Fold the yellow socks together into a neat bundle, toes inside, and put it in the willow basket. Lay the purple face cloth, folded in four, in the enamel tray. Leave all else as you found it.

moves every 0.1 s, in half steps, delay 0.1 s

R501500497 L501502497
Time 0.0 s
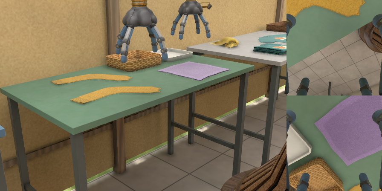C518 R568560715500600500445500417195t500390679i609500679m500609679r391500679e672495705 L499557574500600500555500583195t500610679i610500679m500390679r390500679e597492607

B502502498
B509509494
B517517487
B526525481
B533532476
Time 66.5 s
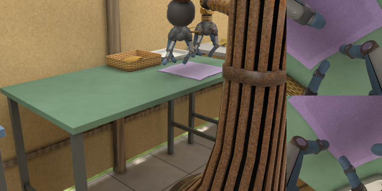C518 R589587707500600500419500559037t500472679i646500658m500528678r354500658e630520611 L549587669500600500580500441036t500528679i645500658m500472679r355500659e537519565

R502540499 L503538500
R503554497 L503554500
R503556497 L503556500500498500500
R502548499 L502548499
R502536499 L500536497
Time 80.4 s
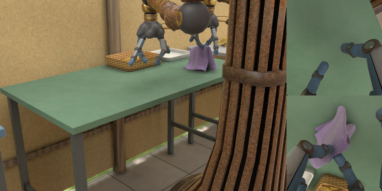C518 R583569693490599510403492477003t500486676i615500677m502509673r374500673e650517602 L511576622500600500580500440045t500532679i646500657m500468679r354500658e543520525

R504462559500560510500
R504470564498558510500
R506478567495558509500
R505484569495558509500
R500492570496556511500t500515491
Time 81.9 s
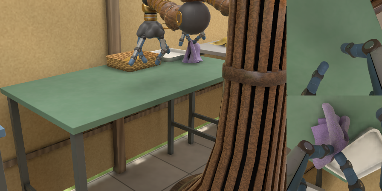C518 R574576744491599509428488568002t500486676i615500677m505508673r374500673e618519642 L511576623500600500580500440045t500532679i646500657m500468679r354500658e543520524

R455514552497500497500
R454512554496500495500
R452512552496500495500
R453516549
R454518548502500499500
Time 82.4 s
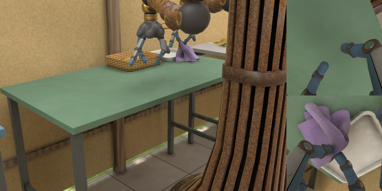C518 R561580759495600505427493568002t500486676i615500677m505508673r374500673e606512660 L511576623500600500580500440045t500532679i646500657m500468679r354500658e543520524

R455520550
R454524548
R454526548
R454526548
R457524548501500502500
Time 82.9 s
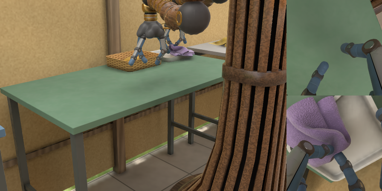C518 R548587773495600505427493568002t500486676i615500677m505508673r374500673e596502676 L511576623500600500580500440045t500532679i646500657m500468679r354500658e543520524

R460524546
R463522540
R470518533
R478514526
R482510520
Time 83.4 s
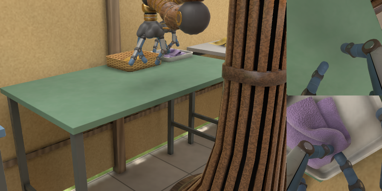C518 R539593783495600505427493568002t500486676i615500677m505508673r374500673e587485694 L511576623500600500580500440045t500532679i646500657m500468679r354500658e543520524

hold
R497500500
hold
hold
hold
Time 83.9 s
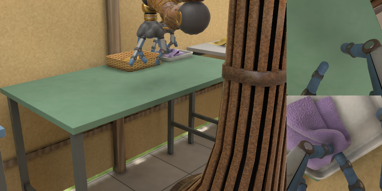C518 R537594785495600505427493568002t500486676i615500677m505508673r374500673e585482696 L511576623500600500580500440045t500532679i646500657m500468679r354500658e543520524

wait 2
Rr496500497
Rt500511492i504500498m495486491r495500496
Rt500499498i515500492m495502499r494500496
Rt500486502i526500485m495519505r486500490
Rt500483503m495524506r479500483
Rt500484503i515500489m498522505r483500486
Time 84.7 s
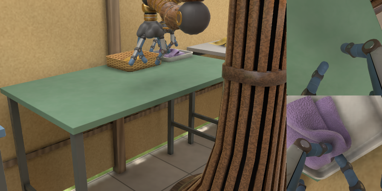C518 R537594785495600505427493568036t500471678i640500663m500527678r362500664e585482696 L511576623500600500580500440045t500532679i646500657m500468679r354500658e543520524

Rt500493501i505500495m500511502
Rt500499500i505500496m500503501r492500493
Rr495500496
R502482499
R502454499
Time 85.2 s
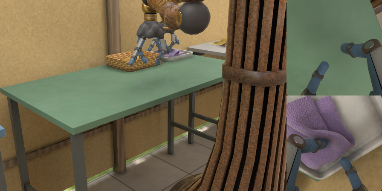C518 R537592785495600505427493568046t500467679i646500657m500533679r354500658e586483695 L511576623500600500580500440045t500532679i646500657m500468679r354500658e543520524

R512436493
R530430486
R552436481
R579454474
R601474466
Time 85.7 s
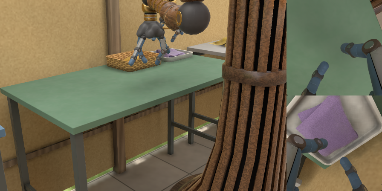C518 R548575781495600506427492568046t500467679i646500657m500533679r353500657e594498682 L511576622500600500580500440045t500532679i646500657m500468679r354500658e543520524

R609484462
R612484463
R610484461
R609486462
R603488465
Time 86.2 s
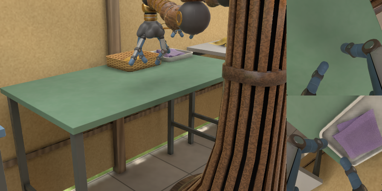C518 R577570771494600506427492568046t500467679i646500657m500533679r353500657e609510667 L511576623500600500580500440045t500532679i646500657m500468679r354500658e543520524

R594488467
R581490472
R566492477
R552494481
R537496485
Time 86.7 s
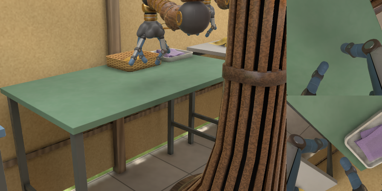C518 R598567765494600506427492568046t500467679i646500657m500533679r353500657e616514659 L511576623500600500580500440045t500532679i646500657m500468679r354500658e543520524

R519498492
hold
hold
R500500497
hold
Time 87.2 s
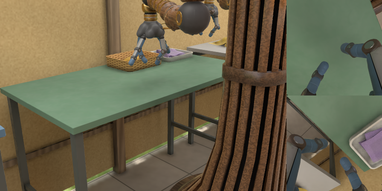C518 R600567764495600505427493568046t500467679i646500657m500533679r353500657e617515658 L511576623500600500580500440045t500532679i646500657m500468679r354500658e543520524

hold
R500500497
hold
R500500497
hold
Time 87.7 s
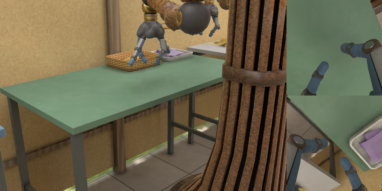C518 R600567764495600505427493568046t500467679i646500657m500533679r353500657e617515658 L511576623500600500580500440045t500532679i646500657m500468679r354500658e543520524

hold
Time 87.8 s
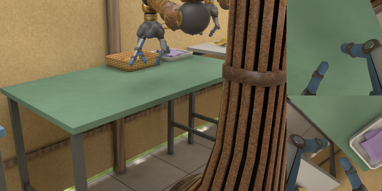C518 R600567764495600505427493568046t500467679i646500657m500533679r353500657e617515658 L511576623500600500580500440045t500532679i646500657m500468679r354500658e543520524

hold
hold
hold
hold
hold
hold
hold
hold
hold
hold
hold
hold
hold
R500500497
done
